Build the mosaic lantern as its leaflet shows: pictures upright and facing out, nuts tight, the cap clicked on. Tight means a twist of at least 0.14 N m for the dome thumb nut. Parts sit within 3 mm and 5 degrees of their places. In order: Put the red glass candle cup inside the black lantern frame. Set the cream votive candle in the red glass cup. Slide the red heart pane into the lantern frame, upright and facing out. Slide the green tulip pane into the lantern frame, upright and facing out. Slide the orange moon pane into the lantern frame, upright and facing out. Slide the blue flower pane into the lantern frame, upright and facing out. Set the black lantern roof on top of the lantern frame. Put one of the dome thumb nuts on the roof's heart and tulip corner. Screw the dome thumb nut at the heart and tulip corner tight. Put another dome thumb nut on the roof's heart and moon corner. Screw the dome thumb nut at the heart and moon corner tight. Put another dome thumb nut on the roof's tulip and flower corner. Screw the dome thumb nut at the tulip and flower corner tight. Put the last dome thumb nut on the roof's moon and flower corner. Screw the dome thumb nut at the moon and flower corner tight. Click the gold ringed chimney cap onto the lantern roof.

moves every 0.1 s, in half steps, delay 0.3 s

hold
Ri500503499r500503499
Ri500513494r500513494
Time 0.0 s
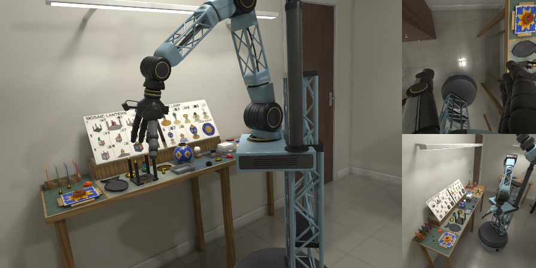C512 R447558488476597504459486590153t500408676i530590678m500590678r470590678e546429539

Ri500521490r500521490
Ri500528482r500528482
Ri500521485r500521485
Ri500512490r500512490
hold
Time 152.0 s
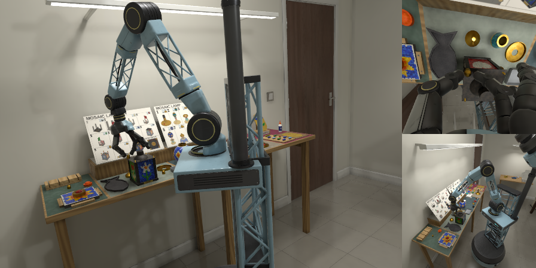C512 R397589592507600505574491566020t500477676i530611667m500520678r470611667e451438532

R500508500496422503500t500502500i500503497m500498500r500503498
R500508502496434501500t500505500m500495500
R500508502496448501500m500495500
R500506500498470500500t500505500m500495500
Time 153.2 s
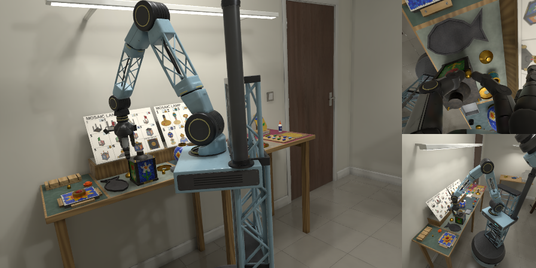C512 R397592592499600505479495598013t500479676i530622659m500516678r470622659e458436540

R498500500502584500500i500492505r500492505e479506483
R500500500502588500500i500492505r500493504
R500500502500592500500i500493504r500494504
R500500500500594500500
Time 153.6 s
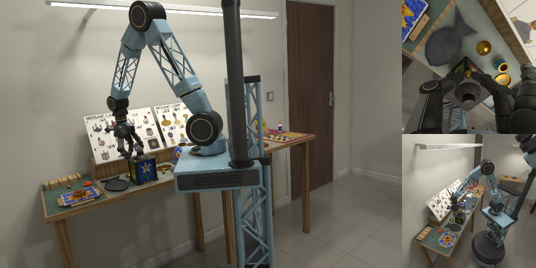C512 R397591592503600507531492595013t500480676i530613666m500515678r470612667e454437536

R500500500500596500500
R500500500500598500500
R500500500500600498500
R500502502500604498500
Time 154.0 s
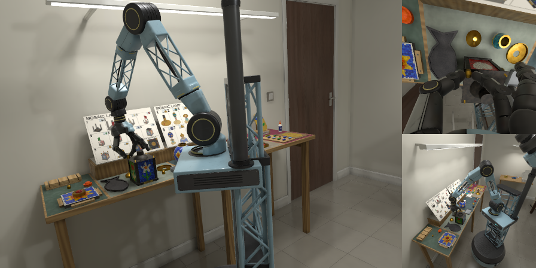C512 R397591592507600504584492554012t500480676i530605671m500515678r470605671e449439532

R500502502500604500500
R500500500500594500500
R500500500500580500500
R500502500500540500500
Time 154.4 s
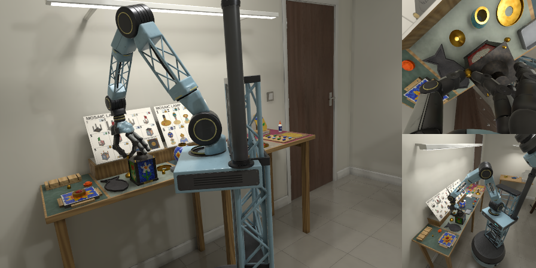C512 R397591592509600498598491481012t500480676i530604672m500515677r470603672e442441528

R500502500500492500500t500503499i500499501m500496499
R502498500500444500500t500501500m500498500e517490518
R502496500500410500500t500499500i500501500m500501500
R502492500500394500500i500500499
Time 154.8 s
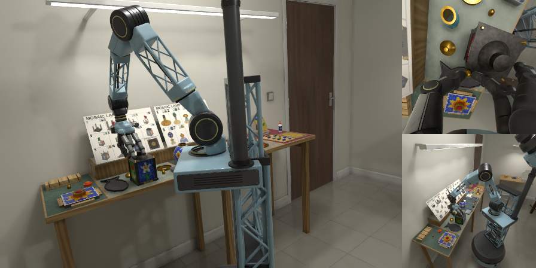C512 R397591592507600494573491432011t500481675i530604672m500515677r470603672e439443524

R500490500500394500500t500499500m500501500
R500494500500396500500t500499500m500502500
R500498500500400500500t500497500i500509495m500505500r500508495
R500500500500402500500i500515491r500514490
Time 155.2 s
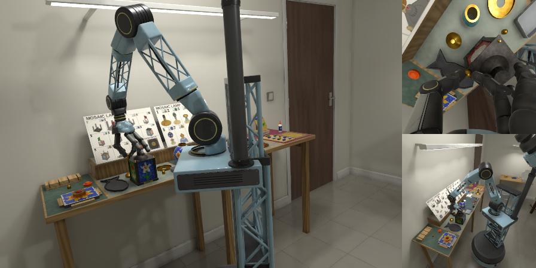C512 R397590592509600498598491483013t500479676i530604672m500516678r470603672e443441528

R500500498500404500500i500516490r500516489
R500500500500406500500i500512491r500514490
R500500500498412500500t500499500i500507494r500509493
R500500500498416500500i500504496r500505496
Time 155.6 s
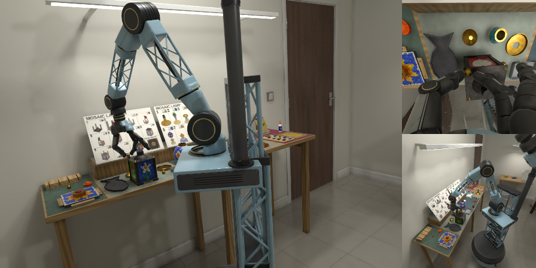C512 R397589592508600504582491556019t500478676i530611668m500519678r470609669e449438532

R500500502496418501500i500505496
R500502502494420499500i500503497
R500502502492424499500i500505496r500500499
R500504500489424498500
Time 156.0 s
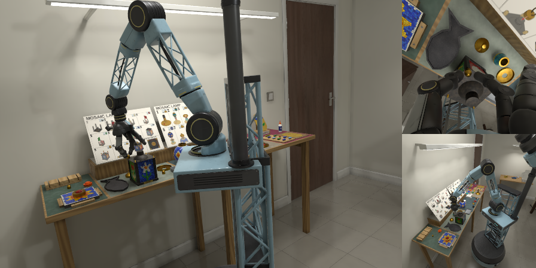C512 R397590592504600507529492595021t500477676i530620662m500521678r470623659e455436535

R500506500489424498500i500502498r500501499
R498508502489426498500t500502500m500499500r500503497
R498510502491434497500t500505500m500496500
R498510500493444497500
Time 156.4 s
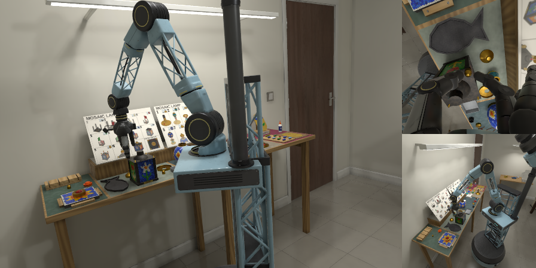C512 R397590592502600502470498595022t500476676i530624658m500521678r470622660e457436541

R500506500496468499500t500500501m500496500
R500502500498490500500t500499500m500496501
Rt500501499m500499500
Rt500505498i500497502m500496498r500502498
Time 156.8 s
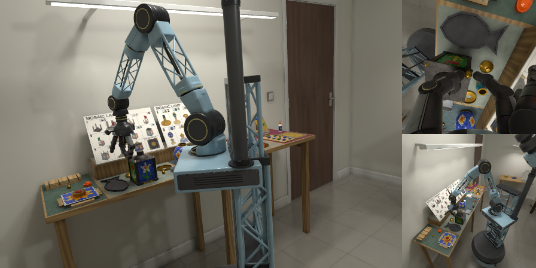C512 R396592592504600497428505569017t500479676i530624657m500518678r470621660e456437547

R500502500500504500500t500509497i500493506m500491496r500499501
R500500502500510500500t500515494i500493506m500481491r500497502
R500500502500522500500t500522491i500493506m500470485r500496503
R502500502500548500500t500523490i500492506m500467483r500494505
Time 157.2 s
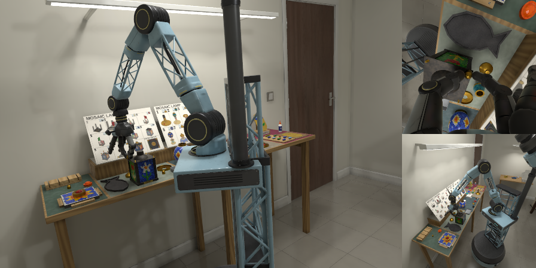C512 R396592592504600496425506566015t500479676i530623658m500517678r470620661e457438548

R502500502500572500500t500523490i500492506m500468483r500492506e499500494
R502500502500584500500i500492505r500492505
R502500502502586502500i500492505r500493505
R502498500506582501500i500492505r500494504
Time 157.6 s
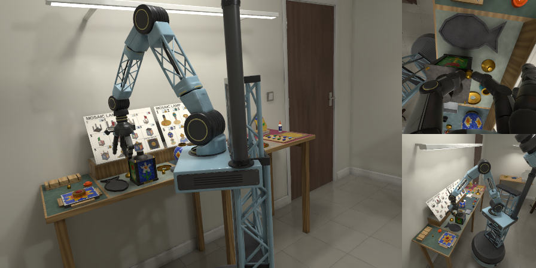C512 R396592592503600495444506583012t500481675i530614665m500516677r470615665e456438547

R502498500510578500500i500492505r500493504
R500498500512578498500i500492505r500498501
R500498500512576496500i500493503r500499500
R498500500508556497500i500496502r500498501
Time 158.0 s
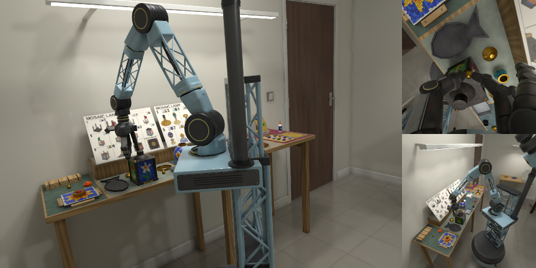C512 R397592592500600497503503600011t500481675i530605671m500515677r470607671e456437544

R498500500504526499500
Ri500497501m500470484r500496502
R498502502
hold
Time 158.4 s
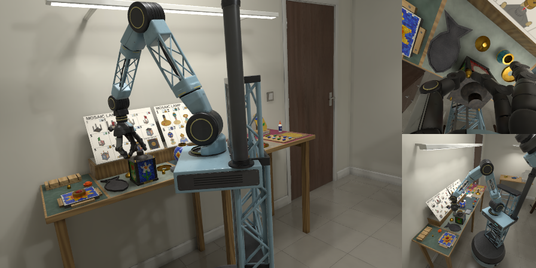C512 R397592592502600503548496588010t500481675i530597675m500514676r470603673e453437537

R498502502500518500500r500497501
R498502502500548500500
R498502502500560500500
R498502502500556500500r500497501
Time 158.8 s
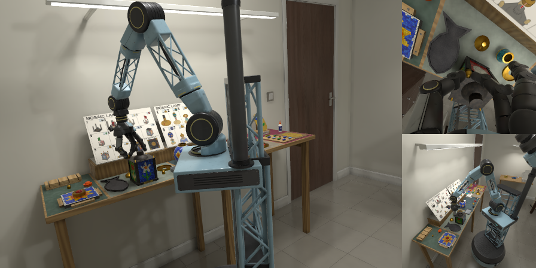C512 R397592592502600503550496586009t500481675i530594676m500514676r470600674e453437536

R498502502500538500500
R500504502500516498500
hold
hold
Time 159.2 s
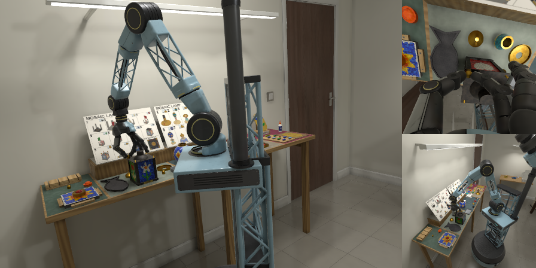C512 R397591592503600502580496560009t500482675i530594676m500514676r470596676e451438534

Rt500515494m500478490
Rt500504499m500493498
Rt500499500m500501500
hold
Rt500499500
R500504500500500500500m500501500
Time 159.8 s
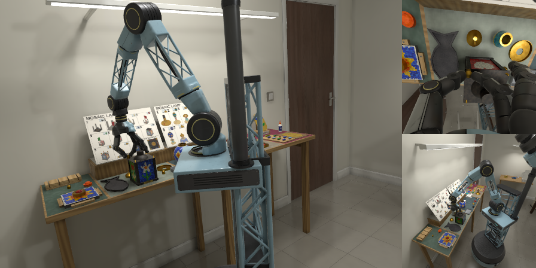C512 R397591592504600502582496557010t500481675i530594676m500515677r470595676e450438533

Rt500498500m500502500
Rm500502500
Rt500498499
hold
hold
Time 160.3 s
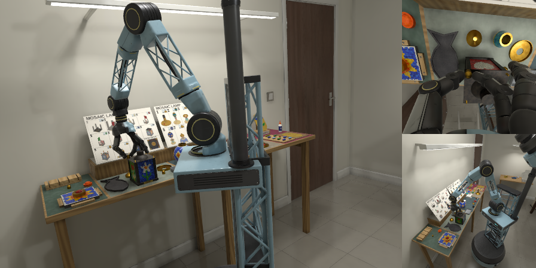C512 R397592592504600502582496557015t500479675i530594676m500517677r470595676e450438533

hold
Rt500500501i500514493m500502501r500514493
Rt500499501i500520489m500503501r500520489
Ri500522486m500503501r500522486
R500494500t500497501i500516489m500505501r500516489
R500478500i500512491r500512491
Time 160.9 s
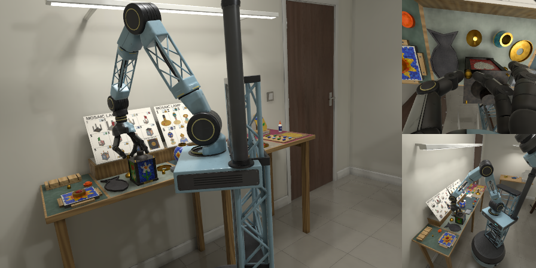C512 R397592592504600502582496557018t500477675i530596676m500518677r470597675e449438533

R500460498500498500500i500508494
R491446495500484500500t500498500i500505496r500503497
R480440491498466500500m500501500
R465458485498442500500r500502498
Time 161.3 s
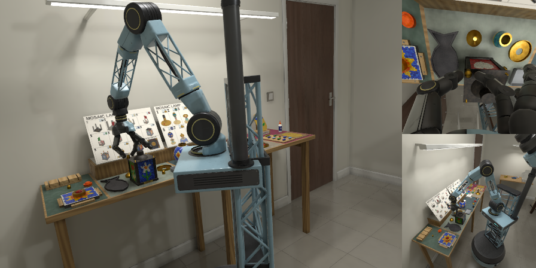C512 R397590592504600502582496557024t500475676i530620661m500523678r470621660e451437533

R454480481498424500500r500504496
R448498476496416501500
R446506476496414503500
R446512478496416503500r500505496
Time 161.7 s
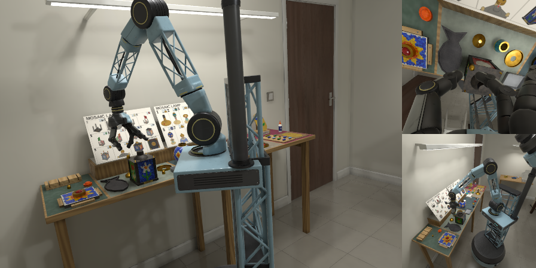C512 R393579590503600502565497576028t500473676i530625657m500524678r470621660e458434531

R440512481499416504500
R432514482499414504500r500503497
R427512487499414504500
R420514491499416504500
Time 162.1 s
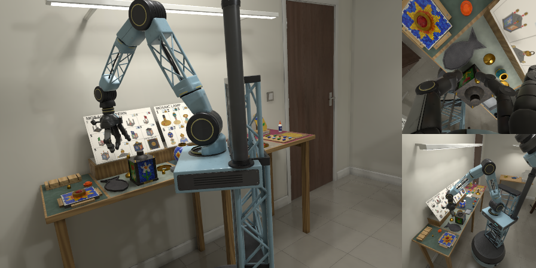C512 R381580586501600501507499600028t500473676i530625657m500524678r470622659e454436534

R414514493501416504500
R406514497501416506500
R399514500501416506500
R393516503501414506500
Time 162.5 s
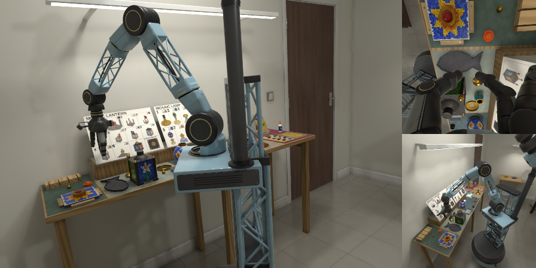C512 R365582583499600499445500584028t500473676i530625657m500524678r470625657e446441540

R387520504503416508500e444554554
R388532506503418508500
R394548507503424508500
R408570505503434508500
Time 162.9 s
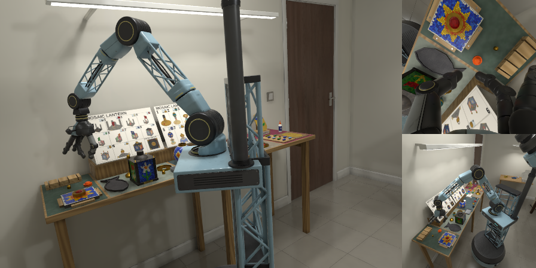C512 R344586582497600498406498533028t500473676i530625657m500524678r470625656e434450548

R428586503503448506500
R454592503503466506500
R474588502501482504500
R490568500501492504500
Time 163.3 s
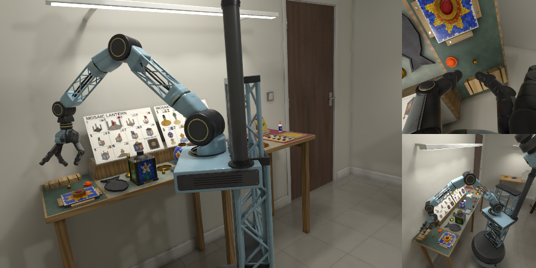C512 R321596583494600496403494477028t500473676i530625657m500524678r470625656e420465559

R498546500
R502522500
hold
hold
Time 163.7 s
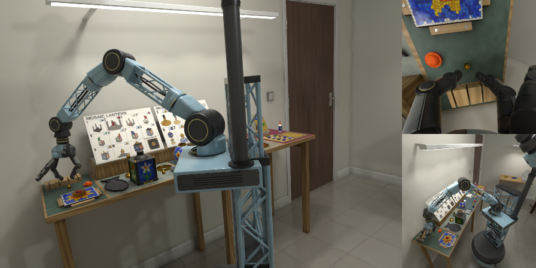C512 R314614584493600496409492460028t500473676i530625657m500524678r470625656e411477565

hold
hold
hold
R500502500
hold
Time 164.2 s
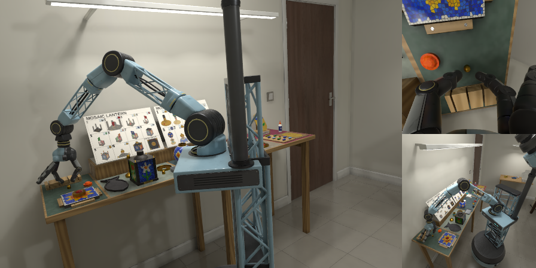C512 R314617583492600496409491460028t500473676i530625657m500524678r470625656e410478565

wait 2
R500514500
R500528500
R500536500
R500530500
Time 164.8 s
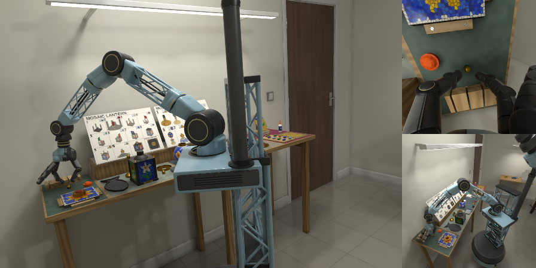C512 R314617583492600496409491460028t500473676i530625657m500524678r470625656e410478565

R502518500
hold
hold
Rt500501501m500498500
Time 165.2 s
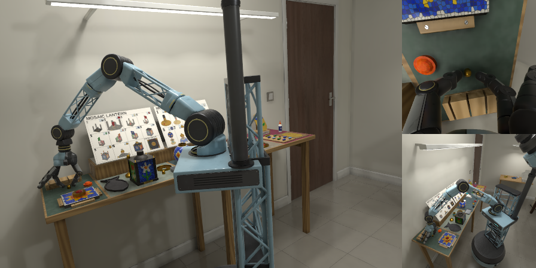C512 R314623583492600496409491460028t500473676i530625657m500524678r470625656e408482566

Rt500504501m500495500
Rt500504500
Rt500505500m500495500
R498504498500500500500t500506500m500495500
Rm500495500
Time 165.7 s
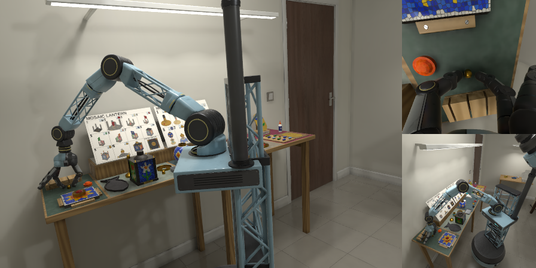C512 R314624584492600496409492460025t500474676i530625657m500523678r470625656e408482566

Rt500506500m500495500
Rt500501499m500499499
R500504500t500504498i500499501m500495497r500497502
Rt500505498i500495505m500493497r500493506
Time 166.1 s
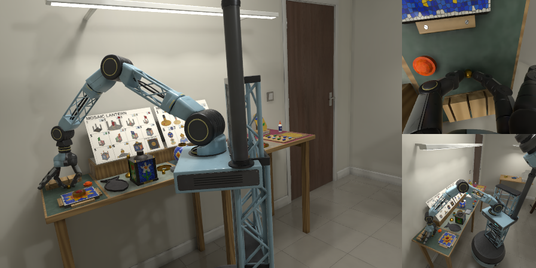C512 R314624584493600496409492460016t500478676i530625657m500517678r470625656e408482565

Ri500492507r500493506
Ri500491507r500492506
Ri500493506r500492506
Ri500495504r500492506
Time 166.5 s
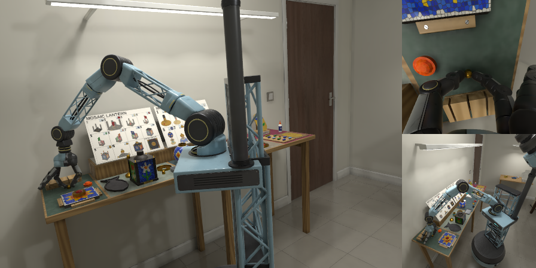C512 R314624584493600496409492460014t500479676i530622659m500516678r470621660e408482565

Ri500494504r500492505
R500500500i500497502r500492505
R500492500r500493504
R502480500500498500500i500497501r500495503
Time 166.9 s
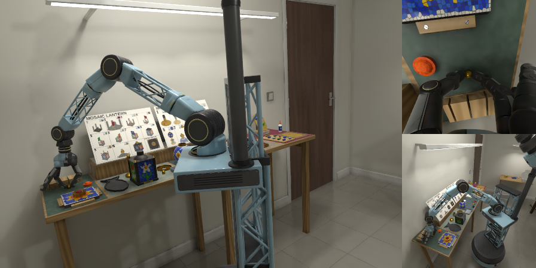C512 R314624584493600496409492460013t500479676i530614666m500516678r470612667e408482565

R515468504500492500500
R533462507500482500500i500496502
R559454515502470500500i500494503
R582450519502458498500
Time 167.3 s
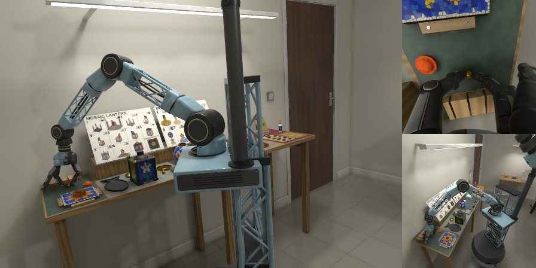C512 R315621583493600496409492459013t500480676i530609669m500516678r470604671e408481565

R598446521502450498500
R605446524501446496500
R609444525501444496500
R609446525501442496500
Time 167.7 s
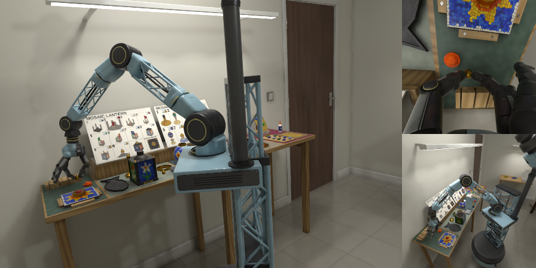C512 R329611587494600496423493437013t500480676i530603672m500516678r470603672e419471569

R609448525499442496500
R607448525499444496500
R607448525499444496500
R609446525499444496500
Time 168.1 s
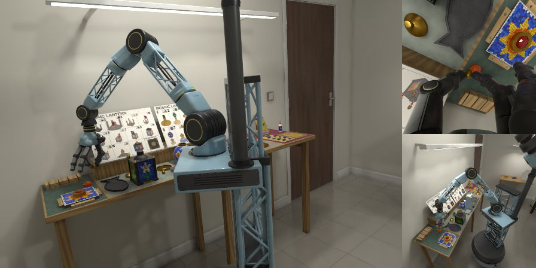C512 R352600592497600496456495411013t500480676i530603672m500516678r470603672e438457573

R609446525497444496500
R609448523497444496500
R607450523497444496500
R605452524497446496500
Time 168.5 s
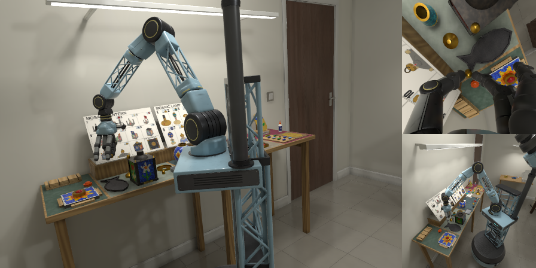C512 R375588597500600495496495400013t500480676i530603672m500516678r470603672e459446574

R605462524495446497500
R605476524495446497500
R593506522495452497500e548490494
R574542517498462498500e528504522
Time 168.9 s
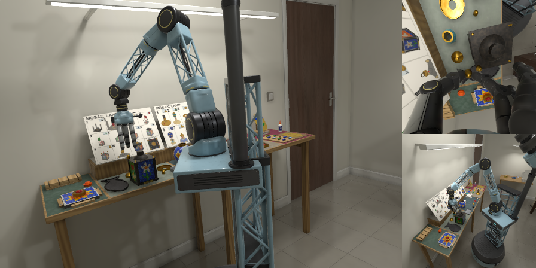C512 R396579601503600494532494406013t500480676i530603672m500516678r470603672e477438568

R545558513498476498500
R519550505
R504530499500498498500
hold
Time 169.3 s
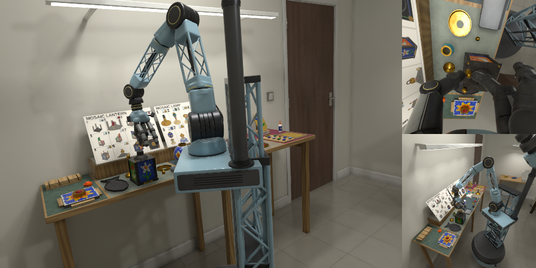C512 R417582606505600493565491424013t500480676i530603672m500516678r470603672e488435566

hold
hold
R498508500
R496514501
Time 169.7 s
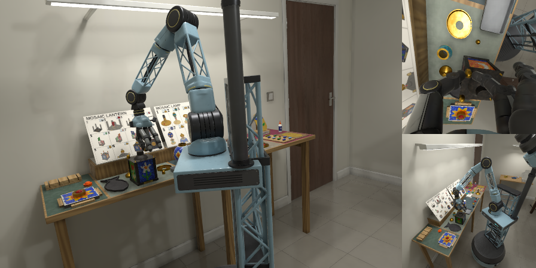C512 R418587606506600492567490426013t500480676i530603672m500516678r470603672e487438571

R496518501
R500516500
hold
R500502500
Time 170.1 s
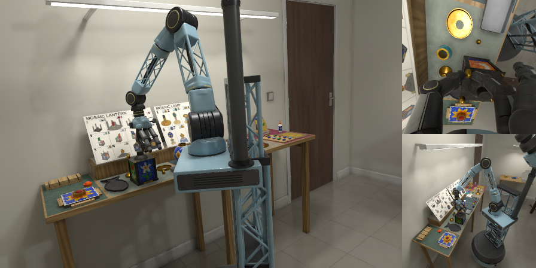C512 R417589606507600493566490426013t500480676i530603672m500516678r470603672e486438573

hold
hold
R500502498500532500500
R502504498500566500500
R502504498500588500500
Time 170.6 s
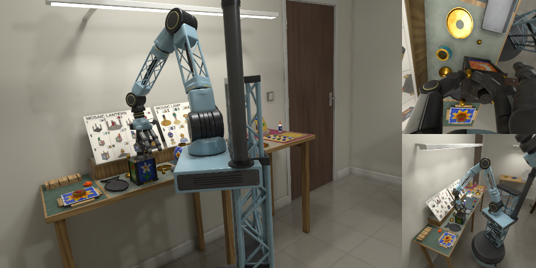C512 R417591606506600493566490426013t500480676i530603672m500516678r470603672e486439574

R502504498500598500500
R502504498500602500500
R500502498500602500500
R502502498500600500500
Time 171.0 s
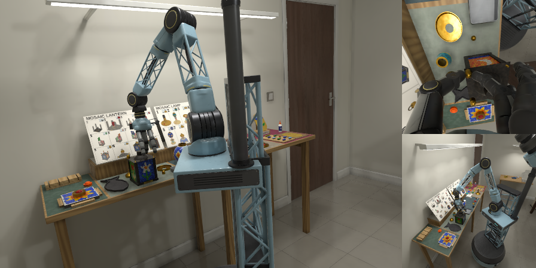C512 R417591606503600491531490406013t500480676i530603672m500516678r470603672e484438571

R502504498500598500500
R500502498500594500500
R500502498500590500500
R500504498500588502500
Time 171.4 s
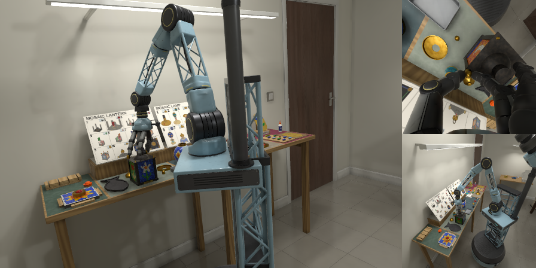C512 R417591606497600492458491410013t500480676i530603672m500516678r470603672e482436565

R500502498500586502500
R500502498500584500500
R498504498500582498500
R498502498500578498500
